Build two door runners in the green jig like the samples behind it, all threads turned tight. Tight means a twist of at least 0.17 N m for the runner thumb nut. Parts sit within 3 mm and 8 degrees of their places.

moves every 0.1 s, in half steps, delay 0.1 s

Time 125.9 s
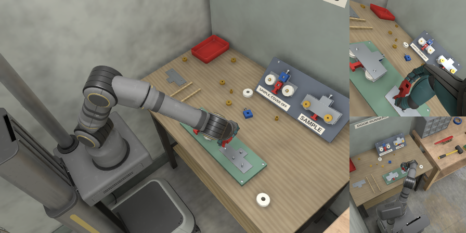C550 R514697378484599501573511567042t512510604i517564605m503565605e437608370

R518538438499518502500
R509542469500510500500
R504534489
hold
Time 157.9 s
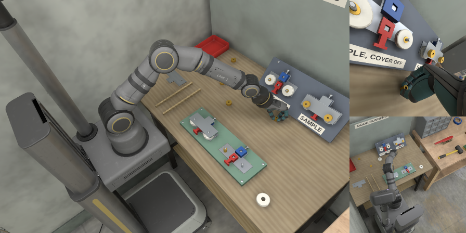C550 R564714411500600500599500484004t511530603i518547605m503547604e471626415

R500480500m500498500
R498456499i500491497
R498432499
R491418488500496500500
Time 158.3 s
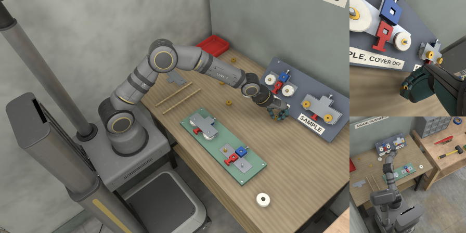C550 R564711411500600500599500484004t511530604i518547605m503547604e470625415

R479422471500492500500
R455442441500484500500
R432468411499474502500
R411486387501466503500t504510496i499490496m501498498
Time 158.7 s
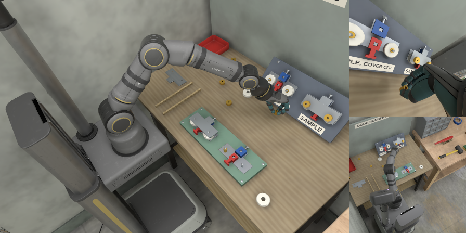C550 R561699407500600500599500488004t512530603i518547605m503547604e464617410

R400494372500462500500t504512496i498489495m501497498
R394494366500460500500t504514495i498488495
R390494364498458499500t504515495
R393496367500460500500e433480416
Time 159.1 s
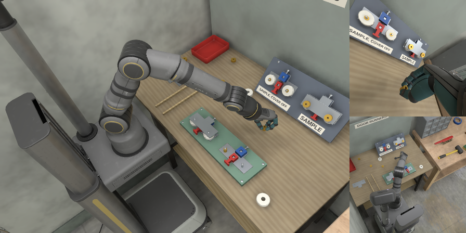C550 R545697387500600500600500508004t512530603i517547605m504547604e455607389

R399498374500462500500
R417502395502468501500
R439510422502476501500
R462518452500484500500
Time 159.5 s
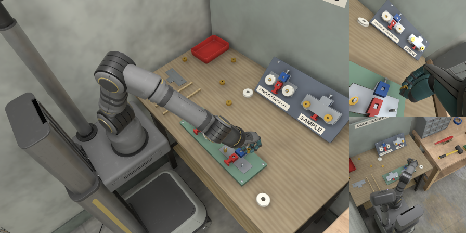C550 R528697366500600500596500529004t513530604i517547605m504547604e444605377

R481526476t503509497i500491496m500498499
R493526491
hold
hold
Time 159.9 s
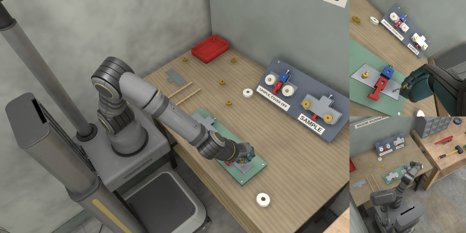C550 R523700360500600500593500536004t513530604i518547605m504547604e444606374

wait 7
R501500503
hold
hold
R503500503505500498500
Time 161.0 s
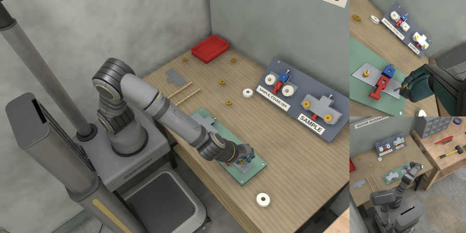C550 R523702360500600500593500536004t513530604i518547605m504547604e444606373

R504502506511500493500
R504506506512500491500
R502510505
R501512503
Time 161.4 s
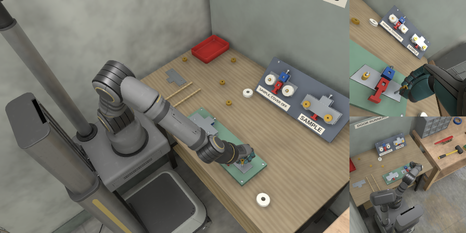C550 R524702361503600505593495535004t513530604i518547605m504547604e444606372

R502512501
R502514501
R502514501
R502514501
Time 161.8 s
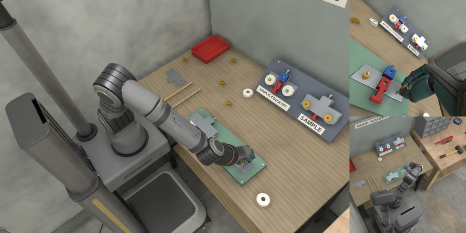C550 R524704361504600505593494535004t513530604i518547605m504547603e445607370

R502514501
R501514503
R501514503
R499514502
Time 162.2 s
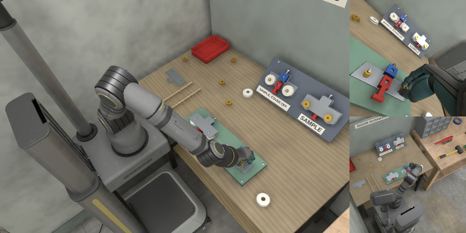C550 R524707361504600505593494535004t513530604i518547605m504547603e446608368

R502514501
R502514501
R502516501
R500512500
